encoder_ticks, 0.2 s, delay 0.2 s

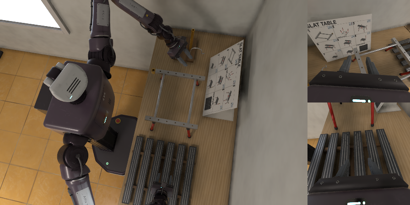R joints 49 61 -83 84 -44 28 -162, 434 -216 90, 1 71 -71, 100 0 1, 56. L joints 22 119 -54 124 -6 9 -88, 450 403 319, 65 -28 -70, -39 -92 1, 45. Torso joints 882. Base. Camera 473 -256 1541, -12 30 -95, 98 20 -6
2608,2745,1100,3001,1547,2365,210,56,2295,3406,1439,3459,1980,2151,1050,45,882,0,0,2048

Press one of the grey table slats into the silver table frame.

2609,2744,1100,2999,1546,2365,210,56,2294,3404,1441,3458,1979,2151,1050,45,882,0,0,2048
